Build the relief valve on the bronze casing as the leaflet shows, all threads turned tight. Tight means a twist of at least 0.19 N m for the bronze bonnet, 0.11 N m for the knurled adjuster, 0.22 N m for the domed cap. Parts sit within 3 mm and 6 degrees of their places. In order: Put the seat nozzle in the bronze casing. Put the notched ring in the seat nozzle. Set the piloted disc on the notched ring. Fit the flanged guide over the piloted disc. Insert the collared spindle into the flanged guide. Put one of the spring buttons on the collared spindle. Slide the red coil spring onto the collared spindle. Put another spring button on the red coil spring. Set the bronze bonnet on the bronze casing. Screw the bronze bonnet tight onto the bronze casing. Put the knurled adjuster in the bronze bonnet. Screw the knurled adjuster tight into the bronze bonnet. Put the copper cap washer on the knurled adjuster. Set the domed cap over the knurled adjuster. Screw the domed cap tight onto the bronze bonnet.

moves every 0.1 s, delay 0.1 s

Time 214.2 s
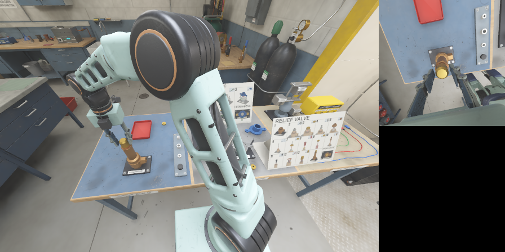C546 R426616341500600500597500523047e497517299

hold
hold
hold
R500500500500500500476
hold
hold
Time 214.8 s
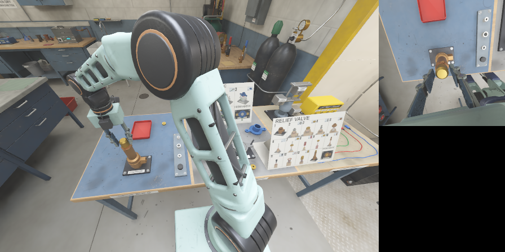C546 R426617342500600500597500525039e497517299

hold
hold
hold
R500500500500512500500
R500500500500533500500
